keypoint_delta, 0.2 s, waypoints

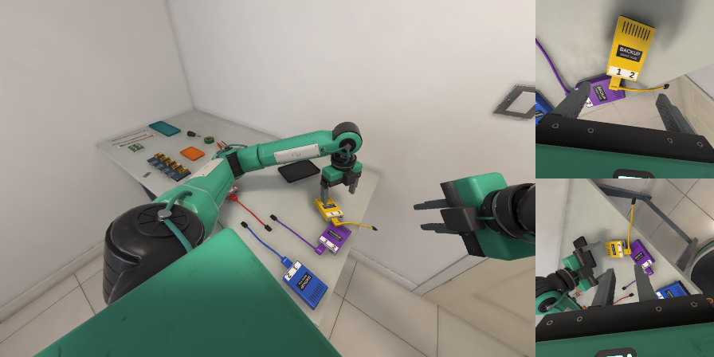R 313 290 214, 0 82 57, 17 56 -81, 28. L 238 443 417, 13 99 -7, 93 -10 34, 98. Camera 577, 0 66 75, 100 0 0

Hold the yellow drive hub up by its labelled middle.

R513500479501500499501500499 L512509486483506527479499536
